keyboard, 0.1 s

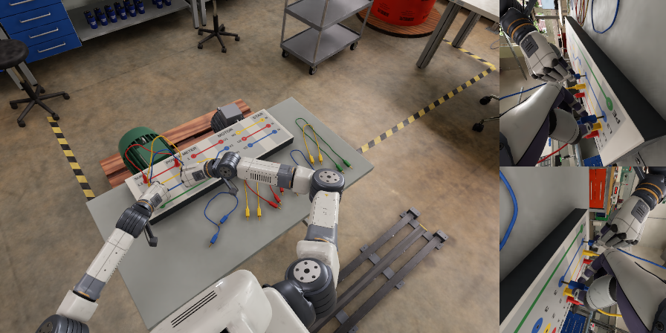R -214 957 654, -45 63 63, -80 3 -60, 2, tips 18 34 124, 16 57 125, 6 45 62, -10 43 56, -22 42 51. L -320 958 575, -44 62 65, -80 5 -59, 2, tips 17 -34 124, 16 -57 125, 7 -45 63, -10 -43 56, -22 -42 51. Base. Camera 1043, 2 81 59, 100 -2 0

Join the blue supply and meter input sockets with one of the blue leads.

R> f2 x2 L> f2 x2
